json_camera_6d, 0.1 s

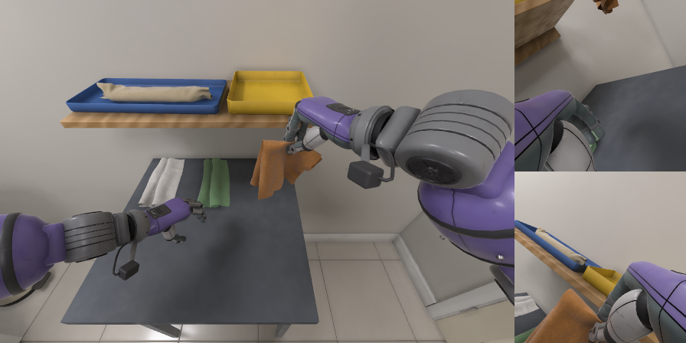R 60 -51 371, -35 35 87, -38 -90 21, 0, tips 14 38 126, 17 52 126, 4 50 126, -13 47 122. L -172 148 521, 17 55 82, -62 70 -35, 51, tips 15 -14 124, 21 -79 125, 4 -79 125, -12 -80 122. Base. Head 0 45. Camera 560, 0 -71 -70
{"right": {"position": [0.060, -0.051, 0.371], "rotation": [-0.854, 0.260, -0.451, -0.383, -0.900, 0.206], "gripper": 0.000, "thumb": [0.014, 0.038, 0.126], "index": [0.017, 0.052, 0.126], "middle": [0.004, 0.050, 0.126], "ring": [-0.013, 0.047, 0.122]}, "left": {"position": [-0.172, 0.148, 0.521], "rotation": [0.766, 0.452, -0.458, -0.622, 0.703, -0.346], "gripper": 0.051, "thumb": [0.015, -0.014, 0.124], "index": [0.021, -0.079, 0.125], "middle": [0.004, -0.079, 0.125], "ring": [-0.012, -0.080, 0.122]}, "base": [0.000, 0.000, 0.000], "head": [-0.001, 0.780]}

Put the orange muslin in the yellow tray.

{"right": {"position": [0.055, -0.069, 0.363], "rotation": [-0.916, 0.227, -0.331, -0.323, -0.906, 0.273], "gripper": 0.000, "thumb": [0.018, 0.067, 0.114], "index": [0.020, 0.034, 0.119], "middle": [0.005, 0.042, 0.122], "ring": [-0.013, 0.048, 0.121]}, "left": {"position": [-0.172, 0.148, 0.521], "rotation": [0.765, 0.451, -0.459, -0.622, 0.703, -0.346], "gripper": 0.051, "thumb": [0.015, -0.014, 0.124], "index": [0.021, -0.079, 0.125], "middle": [0.004, -0.079, 0.125], "ring": [-0.012, -0.080, 0.122]}, "base": [0.000, 0.000, 0.000], "head": [-0.001, 0.779]}
